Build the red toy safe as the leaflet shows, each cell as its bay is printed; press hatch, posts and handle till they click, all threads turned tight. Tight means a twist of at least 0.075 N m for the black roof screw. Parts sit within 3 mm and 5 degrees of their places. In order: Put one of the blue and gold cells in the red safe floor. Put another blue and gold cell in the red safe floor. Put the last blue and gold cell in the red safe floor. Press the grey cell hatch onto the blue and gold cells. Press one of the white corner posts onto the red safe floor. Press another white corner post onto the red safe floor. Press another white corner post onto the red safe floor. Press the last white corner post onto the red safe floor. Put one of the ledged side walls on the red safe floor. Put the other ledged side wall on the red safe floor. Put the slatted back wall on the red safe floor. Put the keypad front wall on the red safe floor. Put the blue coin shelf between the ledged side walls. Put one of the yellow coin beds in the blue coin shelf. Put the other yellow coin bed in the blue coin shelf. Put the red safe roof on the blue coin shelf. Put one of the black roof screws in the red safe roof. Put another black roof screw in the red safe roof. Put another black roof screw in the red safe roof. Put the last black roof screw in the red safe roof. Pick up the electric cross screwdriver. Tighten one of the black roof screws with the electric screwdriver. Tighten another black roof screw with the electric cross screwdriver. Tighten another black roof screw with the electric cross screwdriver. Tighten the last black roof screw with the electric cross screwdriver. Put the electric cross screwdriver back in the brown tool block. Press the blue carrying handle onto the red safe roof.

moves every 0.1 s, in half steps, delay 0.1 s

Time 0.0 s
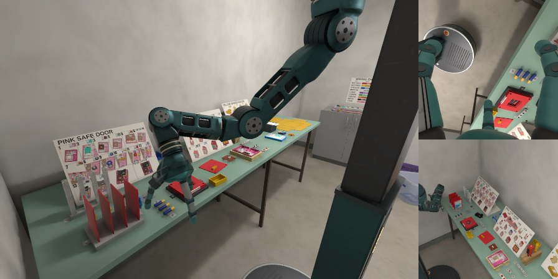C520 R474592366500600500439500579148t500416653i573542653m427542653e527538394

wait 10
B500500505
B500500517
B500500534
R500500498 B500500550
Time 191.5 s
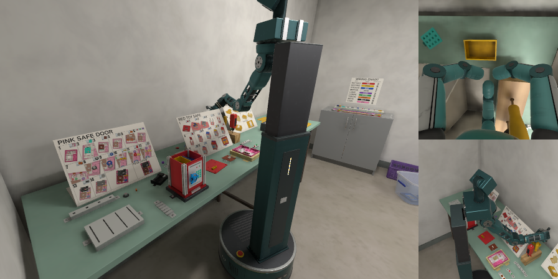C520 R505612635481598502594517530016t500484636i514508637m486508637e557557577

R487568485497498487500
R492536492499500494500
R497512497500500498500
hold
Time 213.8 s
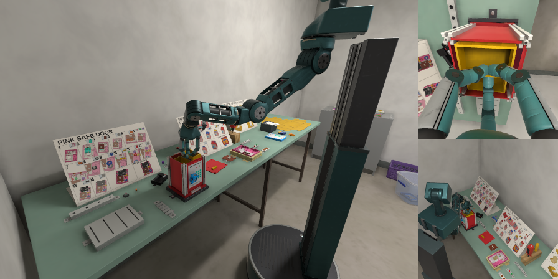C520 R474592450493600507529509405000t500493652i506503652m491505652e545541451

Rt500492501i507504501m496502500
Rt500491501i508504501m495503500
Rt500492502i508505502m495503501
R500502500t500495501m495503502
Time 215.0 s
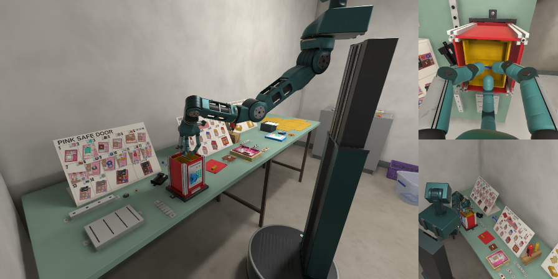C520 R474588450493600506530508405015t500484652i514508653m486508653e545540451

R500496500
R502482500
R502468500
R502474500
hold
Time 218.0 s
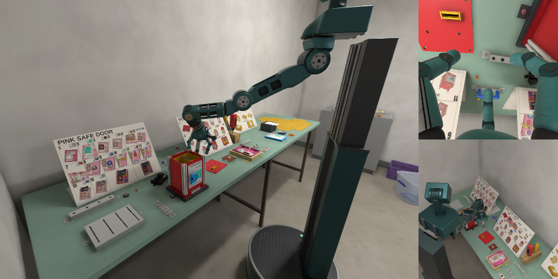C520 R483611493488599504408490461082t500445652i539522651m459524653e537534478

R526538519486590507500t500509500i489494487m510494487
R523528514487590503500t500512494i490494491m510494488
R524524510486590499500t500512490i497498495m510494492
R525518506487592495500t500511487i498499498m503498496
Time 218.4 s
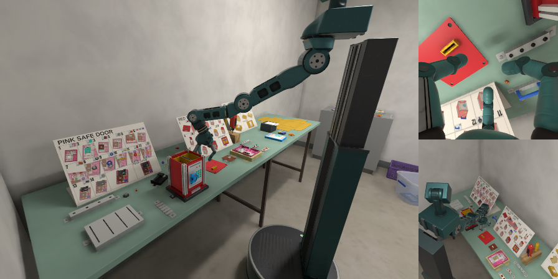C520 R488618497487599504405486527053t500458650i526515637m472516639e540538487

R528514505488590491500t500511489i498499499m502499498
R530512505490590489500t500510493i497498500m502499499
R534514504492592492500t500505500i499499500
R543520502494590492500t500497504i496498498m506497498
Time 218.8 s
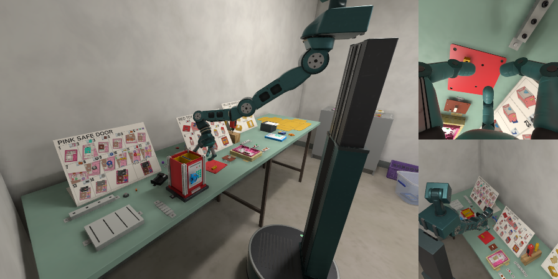C520 R493621498494600502435494576041t500470637i524514636m475514636e547544492

R549524500495588495500t500495501i499500500m501499500
R548526499497580497500t500500498m500500501
R541524500499562498500t500506496m499500501
R525518500500540500500t500509496i496498498m504498498
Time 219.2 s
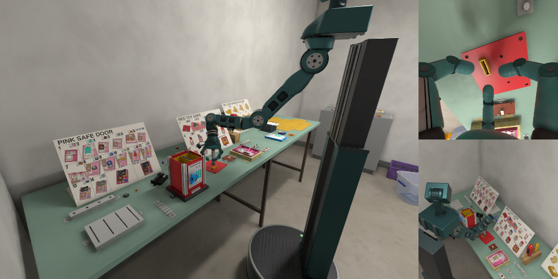C520 R504626498500600501498499600038t500469638i522513636m478513636e563560492

R511510498500518500500t500503499i500500501m499500500
hold
R500500500500500500500
hold
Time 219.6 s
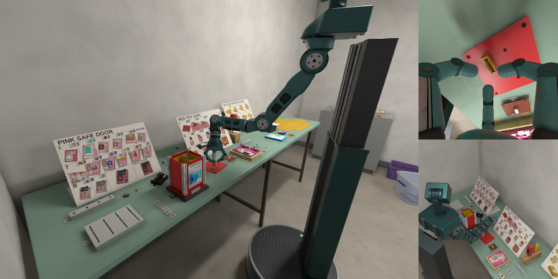C520 R506628498500600501511500599034t500474636i522513636m478513636e569564491

hold
R504522501
R506542501
R506546501
R502534500t500502500i497498499m502499500
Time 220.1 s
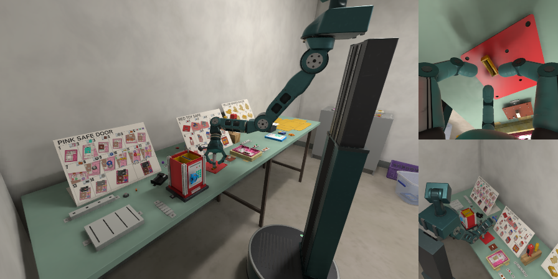C520 R507633498500600500511500599036t500474636i522513637m477513636e570564491

R500520500t500504500i495497499m504498500
R500510500t500504500i495497500
Rt500504500i496498500m504498500
Rt500503500i496498500m504498500
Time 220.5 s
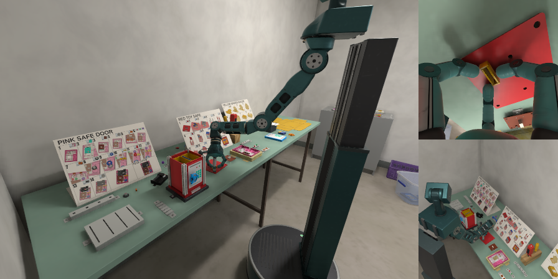C520 R507638498500600501511499599030t500476636i519511636m479512636e569563491

Rt500503500i496497500m504498500
Rt500504500i496498500m504498500
Rt500504500i500500499m500500501
Rt500504500i501500500m499500500
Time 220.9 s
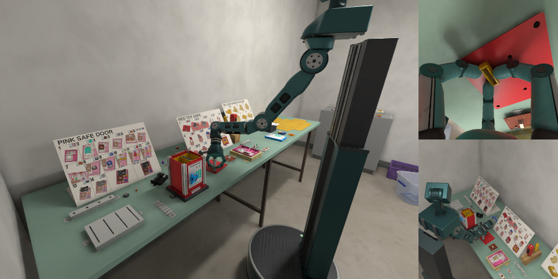C520 R507638498500600501511499599021t500480637i515509637m484509636e569563491

Rt500505500
Rt500500499i499500499m501500499
Rt500501498i495497497m504497498
Rt500503497i492495495m508496496
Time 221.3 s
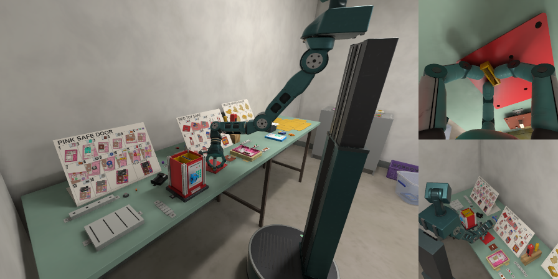C520 R508638498500600501511499599020t500484637i517510637m483510636e569563491

R500498500t500506496i490494493m509495494
R500490500i491495494m508496495
R500478500i490494494
R498462500i490494494
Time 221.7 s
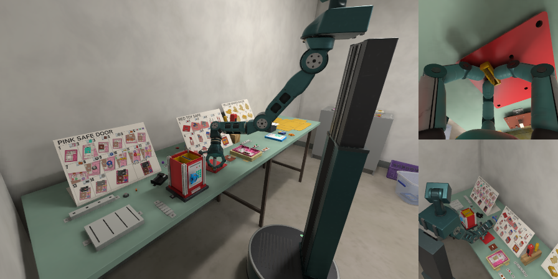C520 R508637498500600500511500599016t500485635i516509636m487507635e569563491

R497446495
R492432484
R483422469499504498500
R471410452499506498500
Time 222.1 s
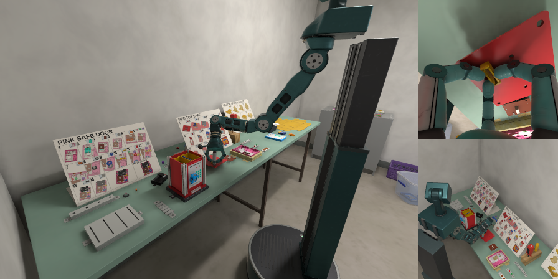C520 R507626496500600500511500599015t500486635i516509637m488507635e570564490

R461398439499506498500
R459394430500508498500
R456394427500508498500
R455406425499508498500
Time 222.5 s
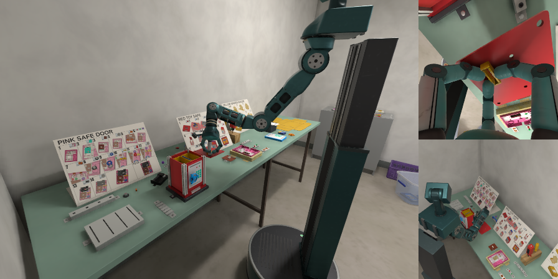C520 R501609486501600500515500599015t500486635i516509637m488507635e564562486

R449418422499506498500
R438440415499504498500
R428460408499504496500
R420478404499504494500
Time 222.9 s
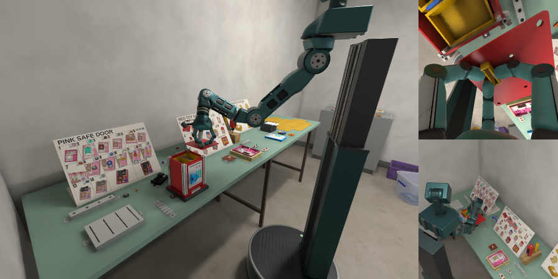C520 R489589468503600500520500598015t500486635i516509637m488507635e553553479

R422488407499502496500
R436500425499502498500
R453508447499502498500
R477514476500500500500
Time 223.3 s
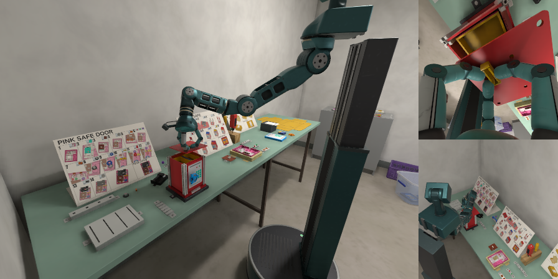C520 R474586448508600499522499597015t500486635i516509637m488507635e539537470

R491514494
R500512502
hold
hold
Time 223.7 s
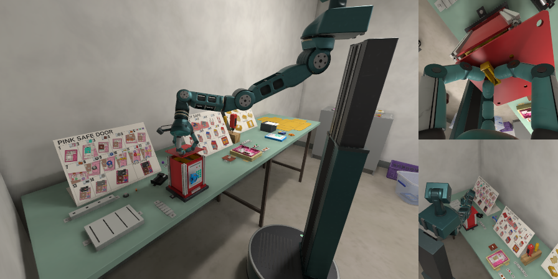C520 R471588445508600499522499597015t500486635i516509637m488507635e536531468

hold
R504506491503500503500
R509512482507502504500
R512514476509502504500
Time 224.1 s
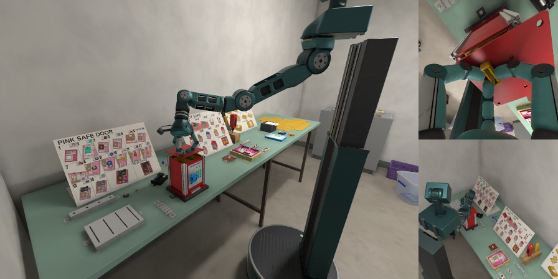C520 R471589444507600500522498597015t500486635i516509637m488507635e537533468

R510514478509502504500
R506512483
R502508492
R500506498
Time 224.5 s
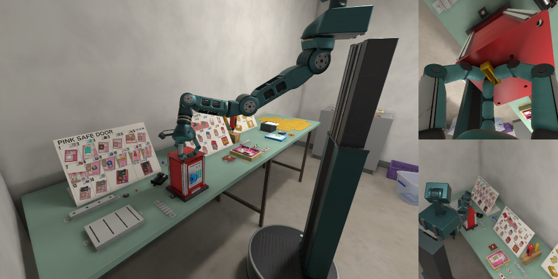C520 R473592440505600505524494597015t500486635i516509637m488507635e540537464

R500506500
R500508500
R500508500502500500500
R500506500
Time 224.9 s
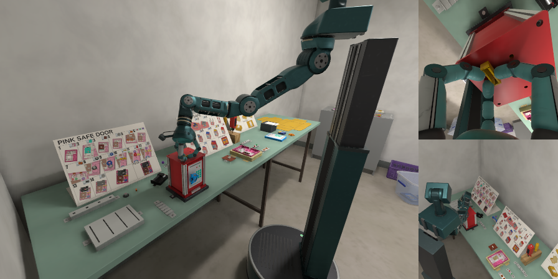C520 R473593440505600505524494597015t500486635i516509637m488507634e540537464

hold
hold
hold
R500502502t500502498i491495494m504497497
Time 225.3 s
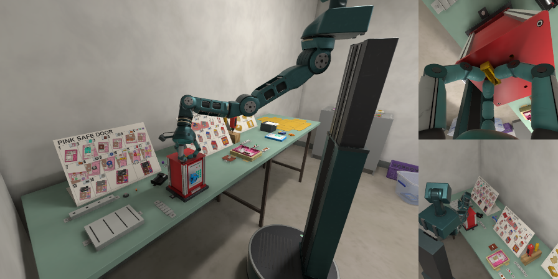C520 R473594440504600506524493597015t500486634i516509637m488507634e540537463

R500500502t500499500i495497497m500500499
Rt500494501i500500499m495503501
Rt500493502i502501500m494504502
Rt500493502m494504502
R502498500t500495502i502501500m496503502
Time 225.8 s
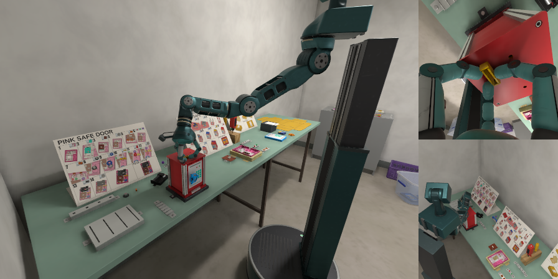C520 R473594440505600506524493597021t500482635i517510636m485509635e540537463

Rt500496502m498501501
hold
Rm501500500
R498488500
R500474500t500502501i498499500m503499500
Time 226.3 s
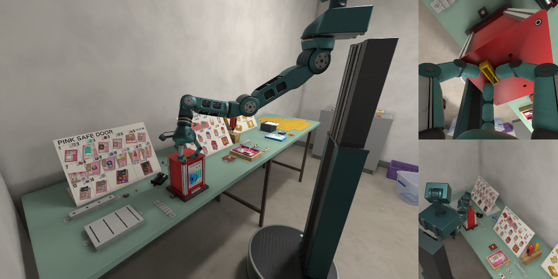C520 R473593440505600506524493597027t500478636i519511636m481511637e540537463

R510466502498496501500t500506500i496498500m504498500
R525468506498494501500
R548478516495488503500t500502498i498499499m502499498
R567488521493482504500t500503497i495497497m505497497
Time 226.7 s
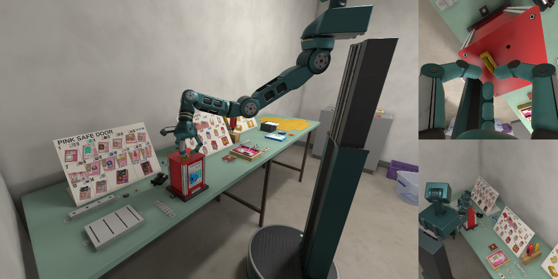C520 R475587440504600505522494597020t500482637i516509636m484509637e541540464

R569498523493480502500t500500499i499499499m501499499
R555498518493484502500t500502499i497498498m504498498
R531500510t500504498i495497497m505497497
Rt500500501i502501502m498501502
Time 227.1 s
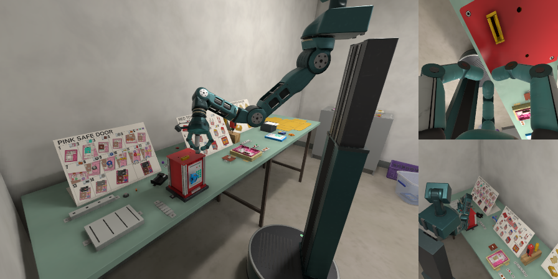C520 R487586444500600501510499599015t500483635i513508634m487508635e551552468

Rt500499502
R500502500500498498500
R500500500
R500498500500500500500
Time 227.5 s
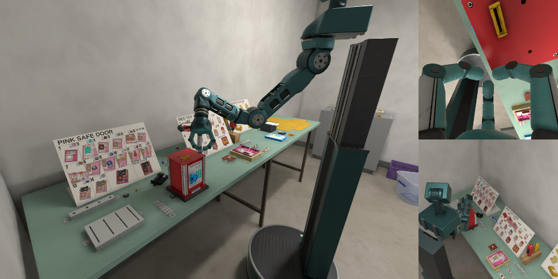C520 R489586445500600500508500600016t500484636i514508636m486508636e552552469

B501500499
B509500494
B524500484
B540499473
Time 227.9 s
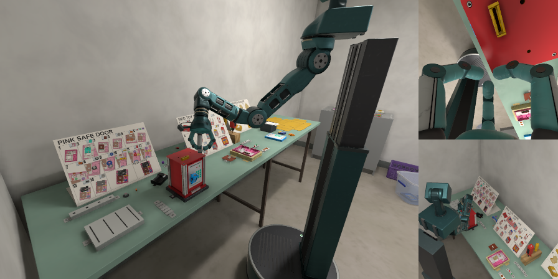C520 R488585446500600500509500600017t500483636i515509636m485508636e550552469

B550498465
R489508510 B554498463
B550499467
B540499474
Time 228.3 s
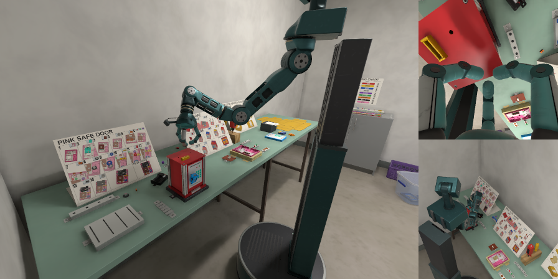C520 R468586467500600500518500598017t500483636i515509636m485508636e533552484

R510494494 B524500484
hold
R508494492
hold
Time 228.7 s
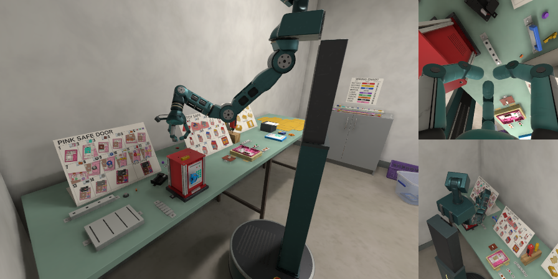C520 R457586480501600499523501597017t500483636i515509636m485508636e524552493

hold
hold
hold
hold
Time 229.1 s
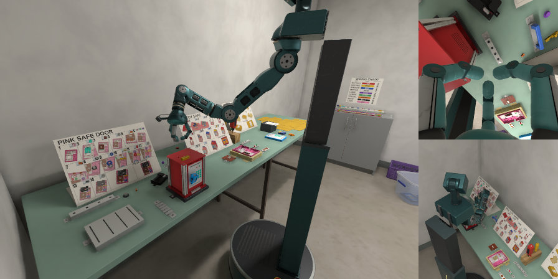C520 R459586478500600500523500597017t500483636i515509636m485508636e524552493

hold
hold
hold
R497520503
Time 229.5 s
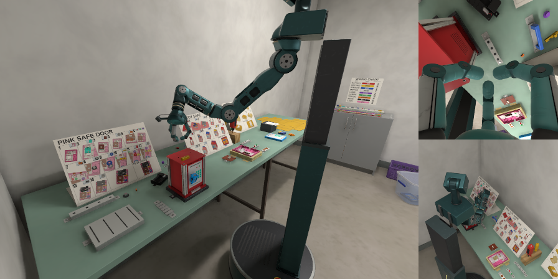C520 R459586479500600500523500597017t500483636i515509636m485508636e524552493

R494544507
R494572509500502498500
R492590508
R495604505498502500500
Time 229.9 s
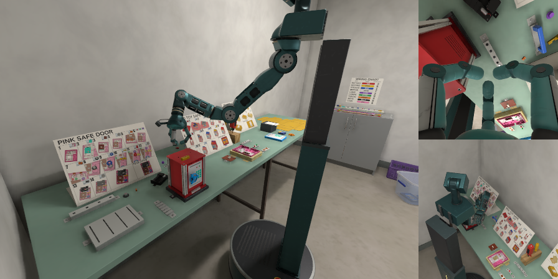C520 R458594480501600500523500597017t500483636i515509636m485508636e525554493

R498610501
R502610499500500502500
R507600496
R510578492501498502500
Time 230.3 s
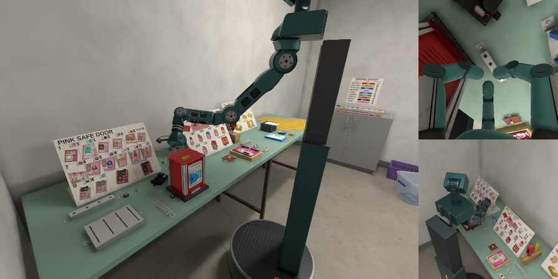C520 R457617480502600499524501597017t500483636i515509636m485508636e526555494

R510554492501498502500
R505528495
R502510499
hold
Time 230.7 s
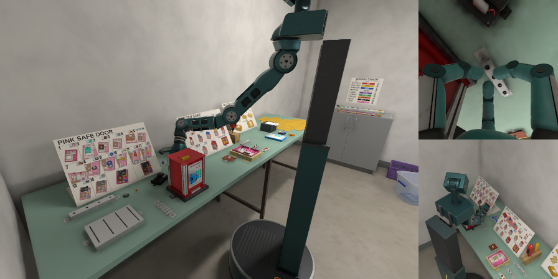C520 R459629479501600500523500597017t500483636i515509636m485508636e526555493

R500500500
R500502500t500502500i498499500m502499500
R500514498t500502499i498499499m503499499
R500526498501500502500t500502500i498499500m502499500
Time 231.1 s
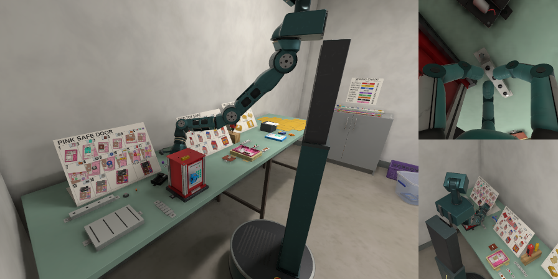C520 R459630479500600500523500597017t500484636i515508636m485508636e527555493

R500528498t500502499i497498498m503498498
R500522500t500505497i494496496m506497496
R500514500t500500501i500500501m500500501
R500508500m498501502
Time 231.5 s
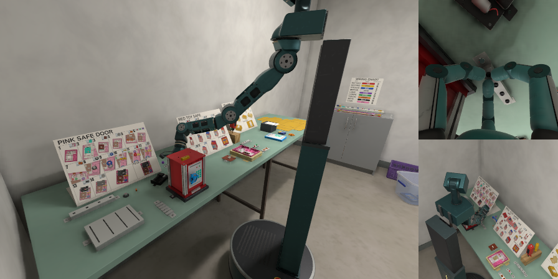C520 R459635479500600501523500597009t500487635i511506635m489506635e525553493

R500504500t500497502
Rm496502504
R502506500m495503504
Rt500503500i497499500m499501504
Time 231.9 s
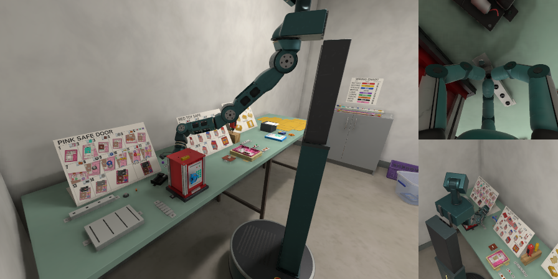C520 R459636478499600501523500597010t500486636i512507637m490506634e524553493

Rt500502499i498499499m499501502
Rt500504498i495497497m502499500
Rt500506496i492495494m506497497
Rt500507496i491495493m508496496
